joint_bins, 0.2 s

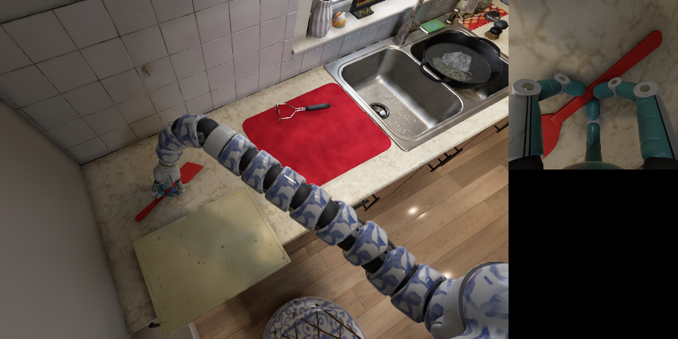R joints -13 32 -6 2 28 -33 -20, 829 282 5, -17 42 -89, 64 73 23, 15, tips 0 -20 131, 8 5 132, -15 9 132. Torso joints 436. Camera 335 182 916, 41 -23 -88, -49 -87 0

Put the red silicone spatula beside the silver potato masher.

129 128 128 128 128 127 129 0 128 130 127 126 126 126 131 126 127 128
